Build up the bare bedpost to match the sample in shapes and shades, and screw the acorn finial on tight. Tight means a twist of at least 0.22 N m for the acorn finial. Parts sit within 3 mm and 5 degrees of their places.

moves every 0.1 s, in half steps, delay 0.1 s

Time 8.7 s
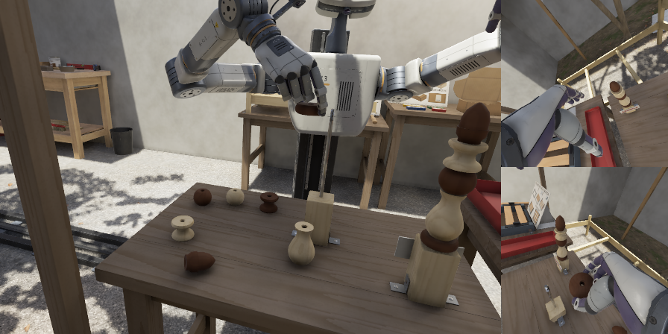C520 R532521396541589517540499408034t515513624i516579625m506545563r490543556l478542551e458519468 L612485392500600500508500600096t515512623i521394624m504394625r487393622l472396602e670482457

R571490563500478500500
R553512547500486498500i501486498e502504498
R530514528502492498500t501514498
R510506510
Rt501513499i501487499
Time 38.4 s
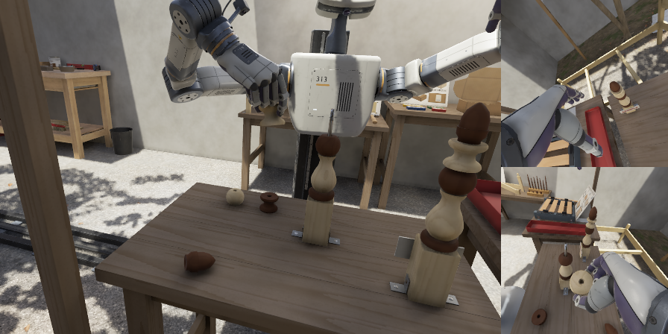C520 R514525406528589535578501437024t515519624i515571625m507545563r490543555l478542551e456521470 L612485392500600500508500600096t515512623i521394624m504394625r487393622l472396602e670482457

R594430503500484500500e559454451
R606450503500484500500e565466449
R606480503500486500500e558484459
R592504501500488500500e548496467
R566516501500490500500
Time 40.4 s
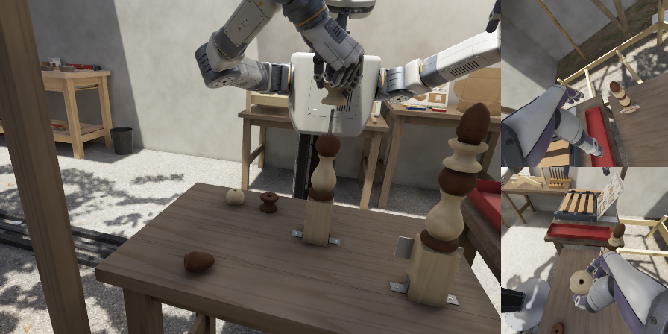C520 R544515408510584554585521452024t515519624i515571625m507545563r490543555l478542551e481509453 L612485392500600500508500600096t515512623i521394624m504394625r487393622l472396602e670482457

R500500500
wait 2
R500502500500500502500
R500506498502500504500
R500512498
R502514498502500502500
R500514500
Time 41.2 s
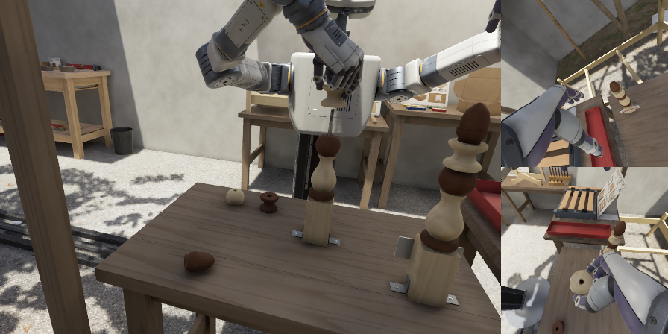C520 R544517407508584554585523453024t515519624i515571625m507545563r490543555l478542551e482509453 L612485392500600500508500600096t515512623i521394624m504394625r487393622l472396602e670482457

R500512500
R500512500
R500512500
R500512500
R500510500
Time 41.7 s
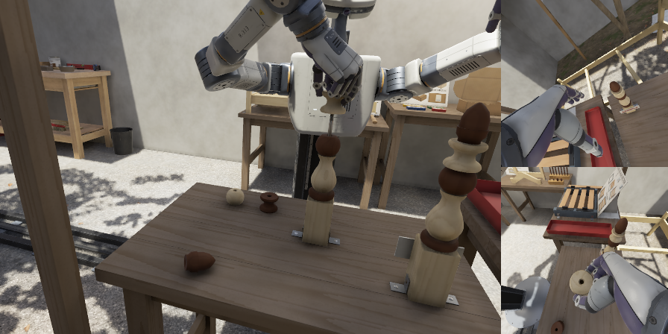C520 R544520407508583555585523453024t515519624i515571625m507545563r490543555l478542551e481511453 L612485392500600500508500600096t515512623i521394624m504394625r487393622l472396602e670482457

hold
hold
hold
R500510500
R500524500
R498542500
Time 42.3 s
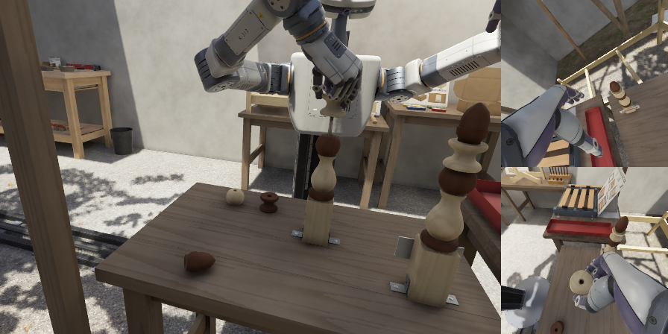C520 R544521407508583555585523453024t515519624i515571625m507545563r490543555l478542551e481512453 L612485392500600500508500600096t515512623i521394624m504394625r487393622l472396602e670482457

R498552500e484526506
R500546500e486522506
R500532500e490512504
R500516500
R500510500t501513498i502489498
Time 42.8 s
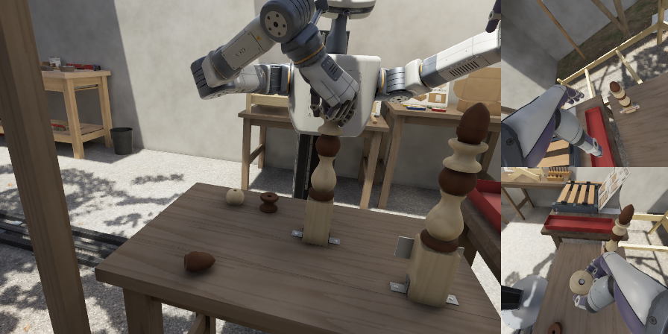C520 R544531407508583555585523453024t515519624i515571625m507545563r490543555l478542551e478517454 L612485392500600500508500600096t515512623i521394624m504394625r487393622l472396602e670482457

Rt500504500i500496500
Rt500499500i500501500
Rt500496500i499503500
Rt500494500i500505500
R500498500t500489500i500512500m500499505r500498504l501498503
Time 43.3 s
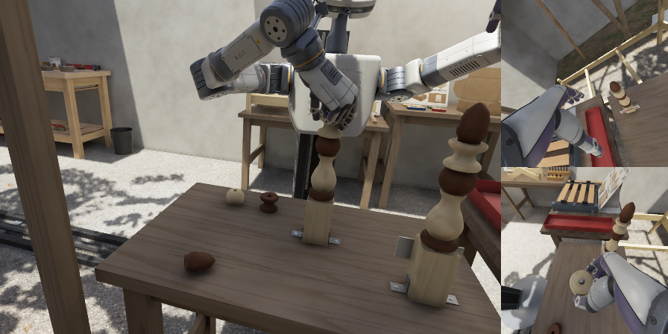C520 R544532407508583555585523453026t514518624i515573625m507545563r490543555l478542551e478517454 L612485392500600500508500600096t515512623i521394624m504394625r487393622l472396602e670482457

R500498500t500493500i500510500m500498507l500499503
Ri500506500m500499509r500498507l501498505
Rm500500506r500500504l500499503
R500498496t500495500i500505500m500501504r500500503
R498492484r500500502l500500502
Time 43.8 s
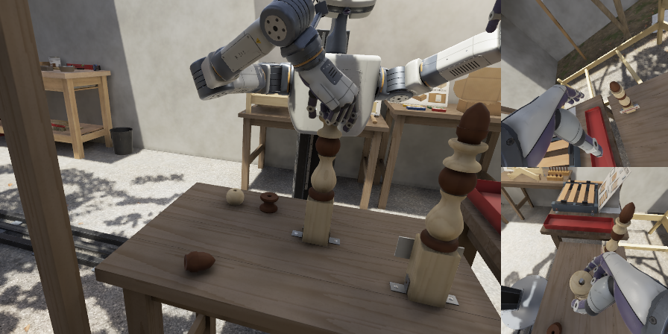C520 R544532407508583555585523453039t514509624i515584625m507543572r490541562l479540556e478517454 L612485392500600500508500600096t515512623i521394624m504394625r487393622l472396602e670482457

R494486464t500501500i500499500r500500502
R481480436498502502500r500500502
R465484418492506506500m500500501r500500502l500500502
R443510425484512512500i500499500
R423542447476516516500r500499501
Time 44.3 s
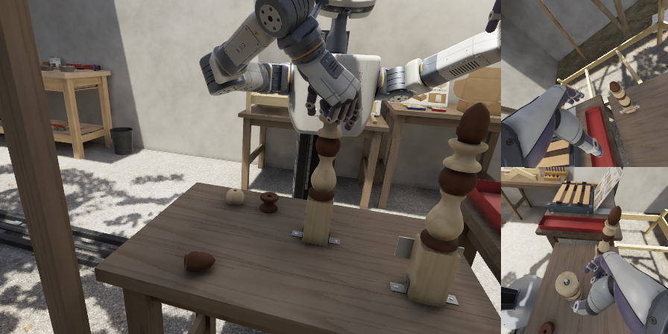C520 R541528397508584553584523451041t514508624i515584625m507544574r490541565l478540558e486513451 L612485392500600500508500600096t515512623i521394624m504394625r487393622l472396602e670482457

R410566467472520520500
R406574477470520522500e414528543
R410576481470522522500e417526545
R412580481470522522500
R412578481470522520500
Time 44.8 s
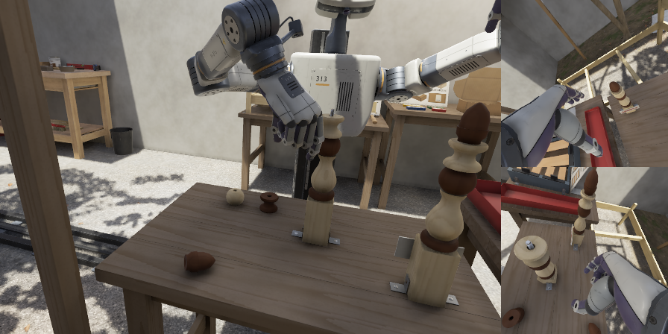C520 R521542387500594534572523435040t514509624i515584625m507544574r490540566l478540560e473516457 L612485392500600500508500600096t515512623i521394624m504394625r487393622l472396602e670482457

R410580481470520520500
R410578481470520520500
R412580481470522522500
R414580481470522522500
R418582483470522522500e459526546
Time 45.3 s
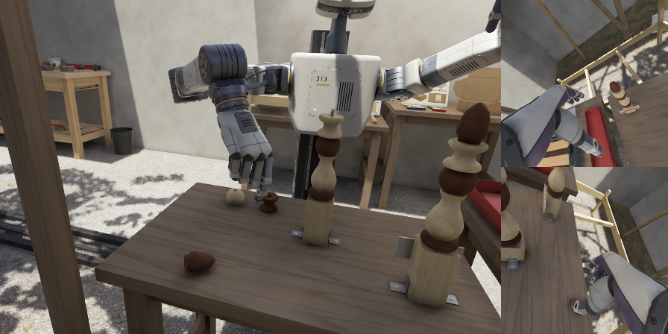C520 R500561381488599512556516419040t514509624i515584625m507544574r490540566l478540560e459524468 L612485392500600500508500600096t515512623i521394624m504394625r487393622l472396602e670482457

R422584485470520520500e464528542
R434588487472520520500e472528536
R452584491474518518500
R472572494478514516500
R486546498486510510500
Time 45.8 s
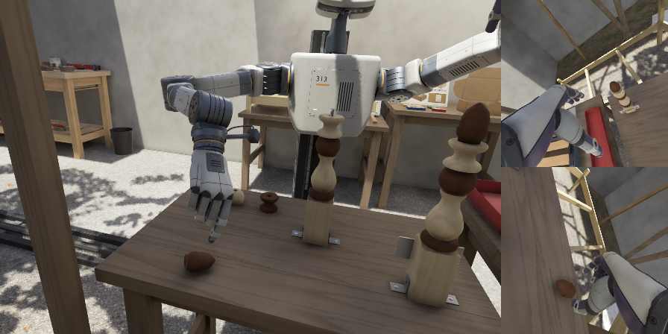C520 R483580377472596493539505408040t514509624i515584625m507544574r490540566l478540560e451531477 L612485392500600500508500600096t515512623i521394624m504394625r487393622l472396602e670482457

R496524500
hold
hold
hold
R500512498
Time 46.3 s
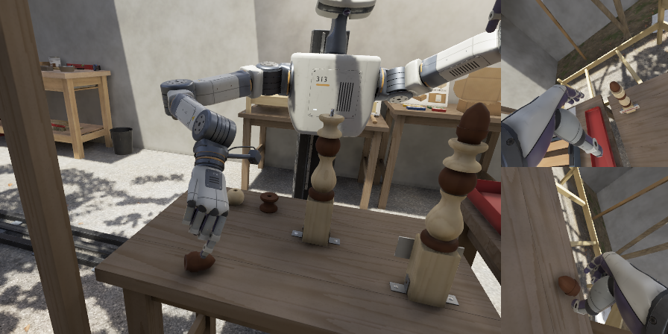C520 R481587377468594488535500406040t514509624i515584625m507544574r490540566l478540560e451534478 L612485392500600500508500600096t515512623i521394624m504394625r487393622l472396602e670482457

R500524498
R500542498
R500550498t500506500i500494500
R500550500t500512500i500488500
R500538500498500500500i500488500
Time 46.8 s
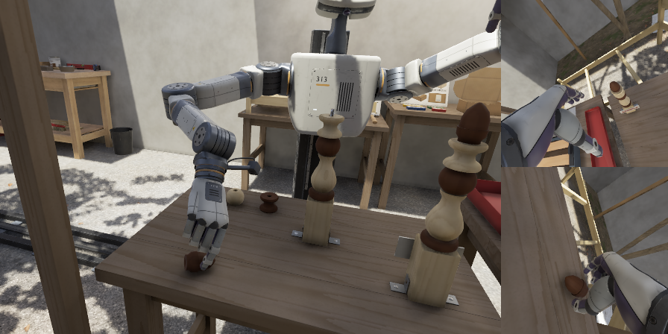C520 R481594376468594489535501406036t515512624i515581625m507544574r490540566l478540560e451537478 L612485392500600500508500600096t515512623i521394624m504394625r487393622l472396602e670482457

R500522502t500510500i500489500
Rt500508500i500495500
Rt500502500i500496500
Rt501501499i501495499m500500499
Rt502507498i502488497m500500497r500501498l501500498
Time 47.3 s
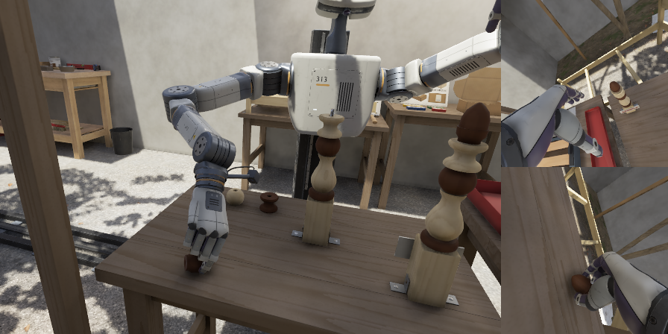C520 R481598376468594488535500406020t514522625i515571626m507544574r490540566l478540560e452539478 L612485392500600500508500600096t515512623i521394624m504394625r487393622l472396602e670482457

Rt502515496i503483495r500500497
Rt501517496i502485496m500500497r500500497l501500497
Rt501518496i502485496m500500497r500500497
Rt501517496m500500497r500500497l501500498
R500490500m500500497r500500497l500500498
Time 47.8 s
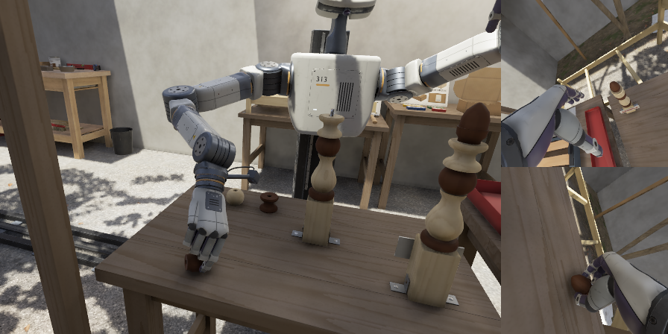C520 R481598376468594488535500406019t515522624i516568625m507544570r490540562l479540556e452539478 L612485392500600500508500600096t515512623i521394624m504394625r487393622l472396602e670482457

R500474500i501484496m500500497r500500497l500500498
R500448498502500492500
R500420500504502482500m500500497r500501497l500501498
R504404502506504470500e486464510
R514404508506506462500m500500497l500501498e486464510
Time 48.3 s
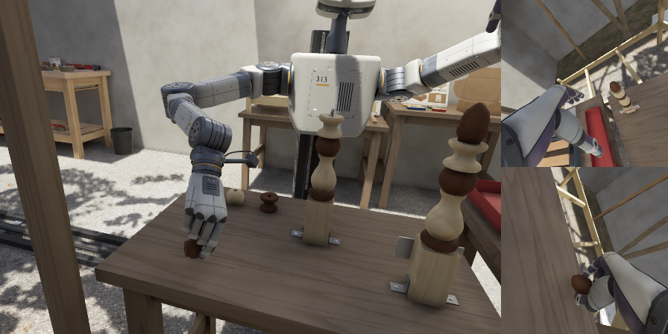C520 R481588376474596489534499406019t515522624i515568625m507544565r490541558l479540553e451536478 L612485392500600500508500600096t515512623i521394624m504394625r487393622l472396602e670482457

R524408514508506458500
R536414520508506458500m500501498r499501499l500501498
R542416524508506458500
R548420525508506458500
R550422525510506458500r500502499
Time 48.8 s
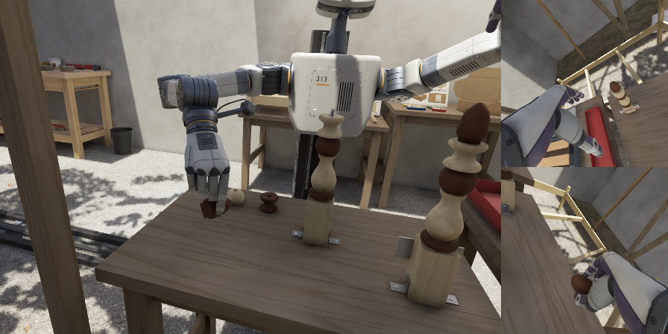C520 R489567381506600495528494404019t515522624i515568625m507545562r490542556l478542551e448530481 L612485392500600500508500600096t515512623i521394624m504394625r487393622l472396602e670482457

R552424525510506458500
R550424527508506458500
R550424527508506458500
R550424527508508458500e492486510
R552426527508506458500
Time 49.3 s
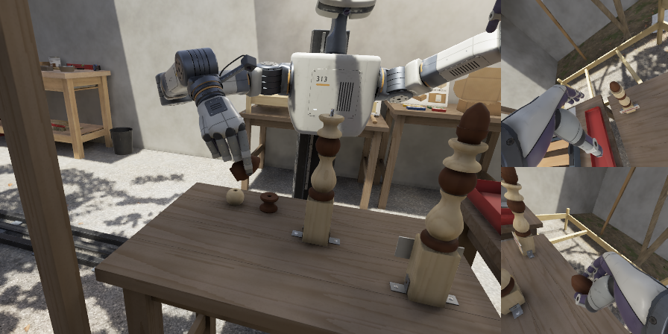C520 R503549387539592501521492403019t515522624i515568625m507545562r490543556l478542551e446528483 L612485392500600500508500600096t515512623i521394624m504394625r487393622l472396602e670482457

R550426527508506458500
R550426527508506458500
R550426527508506458500
R552428527508506458500
R552428527508506458500
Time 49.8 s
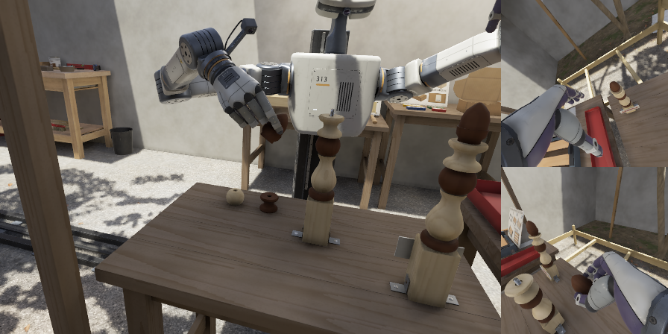C520 R516531394567574503513492401019t515522624i515568625m507545562r490543556l478542551e445527485 L612485392500600500508500600096t515512623i521394624m504394625r487393622l472396602e670482457

R554426527508506458500
R554432527508506458500t500516497
R556442529508506458500
R560462531508506458500e494506512
R564484535508506458500e492510516
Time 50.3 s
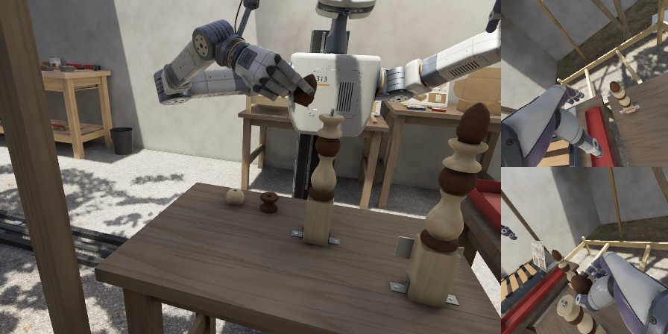C520 R529515401588548503506495400019t514522624i515568625m507545562r490543556l478542551e444527487 L612485392500600500508500600096t515512623i521394624m504394625r487393622l472396602e670482457

R566508535508506460500
R562524531506506466500
R546522523504504476500
R526516514502502486500
R510506506502500494500
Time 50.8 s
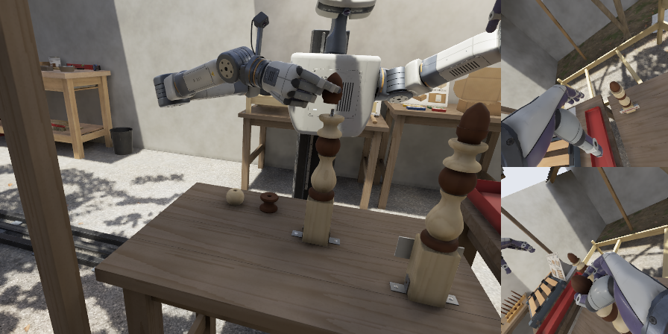C520 R543516408597523501501499400019t514522624i515568625m507545562r490543556l478542551e442531490 L612485392500600500508500600096t515512623i521394624m504394625r487393622l472396602e670482457

hold
hold
hold
R500502500
R500506498500500498500
R502510496502500498500
